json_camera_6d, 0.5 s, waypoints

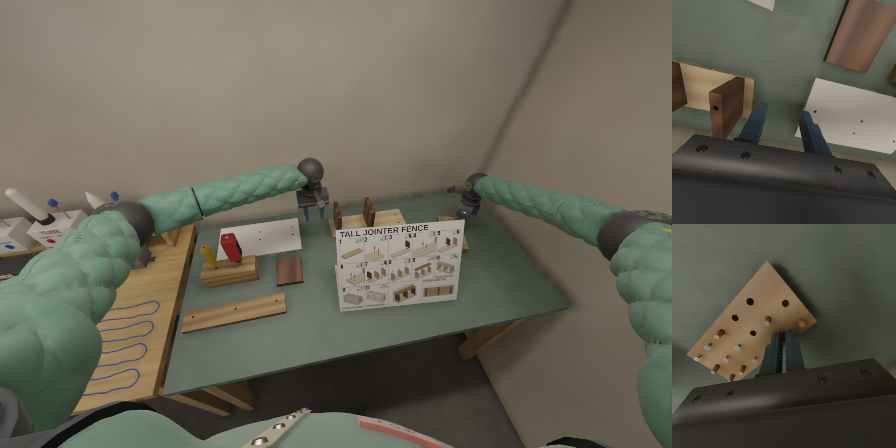R 537 -9 1105, 1 67 74, 55 -62 56, 7. L -83 -30 971, 0 67 74, -98 14 -13, 45. Base. Camera 859, 0 -67 -74
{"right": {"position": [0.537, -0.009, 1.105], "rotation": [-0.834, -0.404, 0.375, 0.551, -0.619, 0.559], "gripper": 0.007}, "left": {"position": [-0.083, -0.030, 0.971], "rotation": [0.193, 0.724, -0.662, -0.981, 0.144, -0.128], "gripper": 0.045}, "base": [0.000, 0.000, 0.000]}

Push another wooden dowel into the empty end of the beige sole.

{"right": {"position": [0.537, -0.018, 1.097], "rotation": [-0.834, -0.405, 0.374, 0.551, -0.615, 0.563], "gripper": 0.000}, "left": {"position": [-0.083, -0.029, 0.971], "rotation": [0.193, 0.724, -0.662, -0.981, 0.145, -0.128], "gripper": 0.045}, "base": [0.000, 0.000, 0.001]}
